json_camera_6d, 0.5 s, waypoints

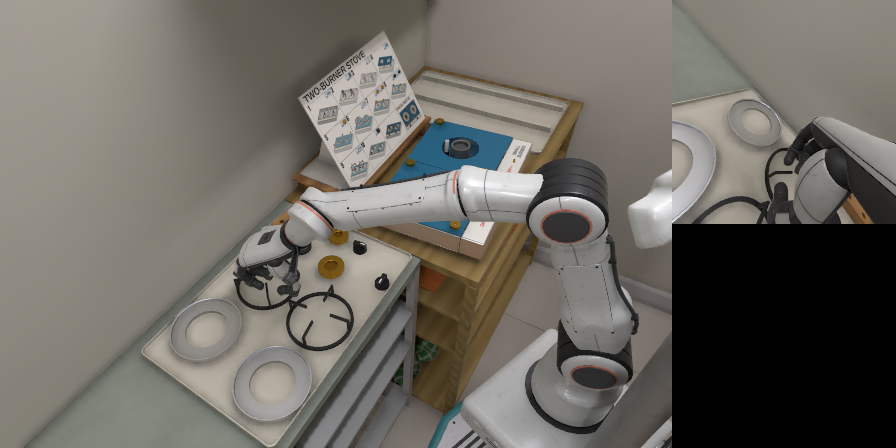R -144 150 1093, 9 68 72, -94 -18 29, 18, tips 24 39 154, 25 94 156, 9 62 105, -14 57 93, -30 55 85. Base. Camera 942, -8 -70 -71
{"arm": {"position": [-0.144, 0.150, 1.093], "rotation": [-0.330, 0.707, -0.625, -0.939, -0.181, 0.291], "gripper": 0.018, "thumb": [0.024, 0.039, 0.154], "index": [0.025, 0.094, 0.156], "middle": [0.009, 0.062, 0.105], "ring": [-0.014, 0.057, 0.093], "little": [-0.030, 0.055, 0.085]}, "base": [0.000, 0.000, 0.000]}

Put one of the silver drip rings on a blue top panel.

{"arm": {"position": [-0.244, 0.187, 1.080], "rotation": [0.214, 0.686, -0.695, -0.974, 0.200, -0.102], "gripper": 0.017, "thumb": [0.024, 0.039, 0.154], "index": [0.025, 0.094, 0.156], "middle": [0.009, 0.062, 0.105], "ring": [-0.014, 0.058, 0.093], "little": [-0.030, 0.055, 0.084]}, "base": [0.000, 0.000, 0.000]}
